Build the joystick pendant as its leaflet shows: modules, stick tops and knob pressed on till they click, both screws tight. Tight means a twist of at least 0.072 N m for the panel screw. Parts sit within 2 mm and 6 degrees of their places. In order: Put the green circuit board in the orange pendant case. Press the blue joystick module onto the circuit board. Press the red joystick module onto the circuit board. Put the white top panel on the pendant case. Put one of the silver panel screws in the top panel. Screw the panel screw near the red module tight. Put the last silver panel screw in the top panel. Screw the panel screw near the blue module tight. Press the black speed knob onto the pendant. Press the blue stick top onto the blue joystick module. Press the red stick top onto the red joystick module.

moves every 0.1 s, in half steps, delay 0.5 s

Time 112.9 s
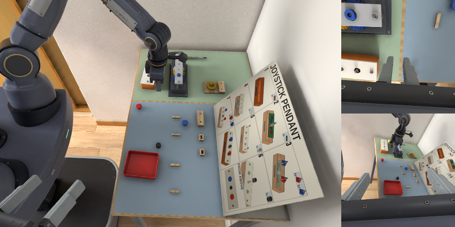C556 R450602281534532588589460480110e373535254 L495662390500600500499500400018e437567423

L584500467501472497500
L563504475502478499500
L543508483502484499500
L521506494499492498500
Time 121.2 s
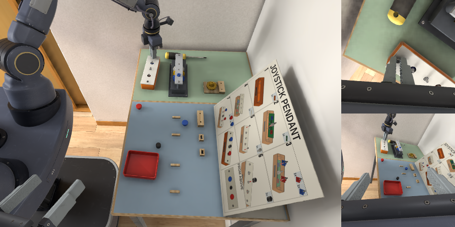C556 R450602282534532588589460480110e373535254 L481671449500600500544500410007e417569441

L497502499500616500500
L497502499500618500500
L497502499500618500500
L497502497500618500500
L497500497500618500500
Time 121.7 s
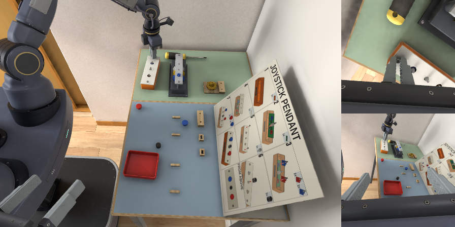C556 R450602281534532588589460480110e374535254 L481671449500600500525500403007e416570443

L497500497498618501500
L497500499498618501500
L497500499500616500500
L497500499500616500500
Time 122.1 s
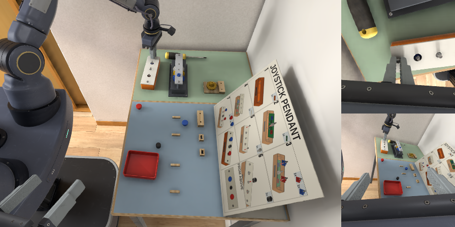C556 R450602282534532588589460480110e374535254 L481671449500600501447500415007e413574446

L497500499500616500500
L497500499500616500500
L497500499500618500500
L496498500500616500500
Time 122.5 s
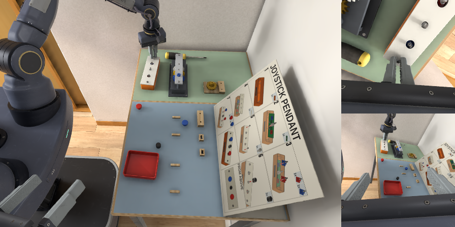C556 R450602282534532588589460480110e374535254 L481671449500600500402500481007e411578449

L496498501500610500500
L498498501500570500500
hold
hold
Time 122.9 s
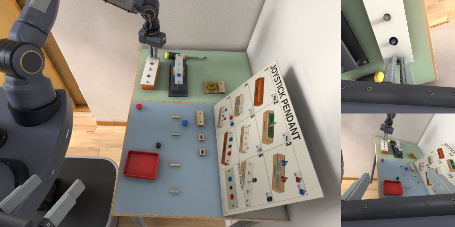C556 R450602282534532588589460480110e374535254 L481671449500600500419500559007e409582452

hold
L497498499500500500510
L497498499500500500509
hold
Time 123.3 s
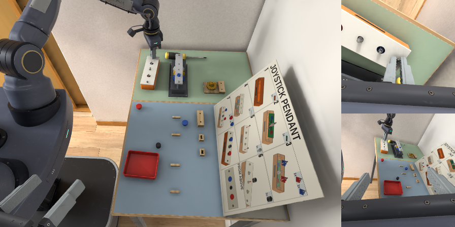C556 R450602282534532588589460480110e374535254 L481671449500600500469500595007e408585454

hold
hold
hold
L497498499500476500500
L499498498500432500500
